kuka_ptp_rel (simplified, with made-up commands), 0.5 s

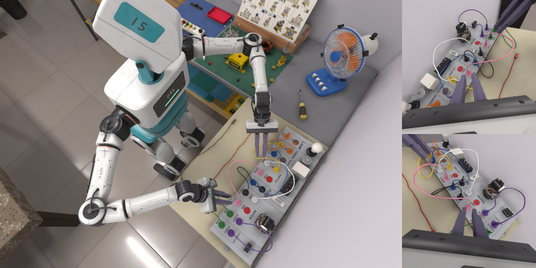R joints 96 62 -104 114 -110 45 19, 554 -205 121, 55 32 -77, 63 -77 13, 18. L joints 86 40 -87 98 -97 51 -2, 577 49 141, 39 -51 -77, -86 -51 -10, 18. Torso joints 328. Base. Camera 564 -332 1096, -26 31 -91, 84 54 -6

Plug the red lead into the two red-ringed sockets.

R: PTP_REL {A1 14.79, A2 -11.61, A3 0.82, A4 -1.39, A5 19.81, A6 29.45, A7 -11.17}
L: PTP_REL {A1 15.09, A2 -1.47, A3 -0.96, A4 -0.93, A5 11.39, A6 29.82, A7 -12.03}
SET_torso({t1 -1.0})
